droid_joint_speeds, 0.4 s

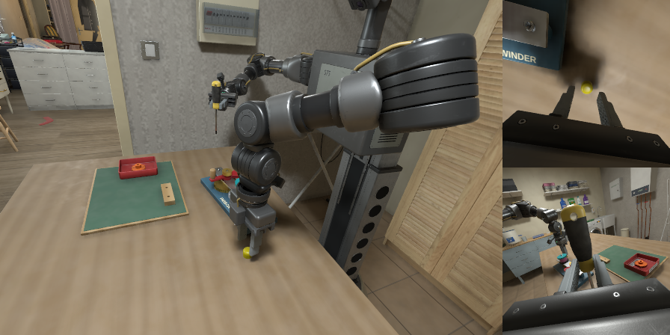R joints 83 78 -111 126 14 16 -108, 479 -232 216, 45 89 -4, 89 -45 -1, 26. L joints 106 39 -123 105 -65 7 -12, 513 308 42, 0 0 -100, -24 97 0, 42. Torso joints 705. Base. Camera 672 700 462, -32 -82 -47, -95 32 8

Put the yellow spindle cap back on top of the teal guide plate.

[0.00, 0.00, 0.00, 0.00, 0.00, 0.00, 0.00, 1.00, -0.06, 0.00, -0.01, -0.01, 0.03, -0.05, -0.01, 0.62, 0.000, 0.000, 0.000, 0.000]
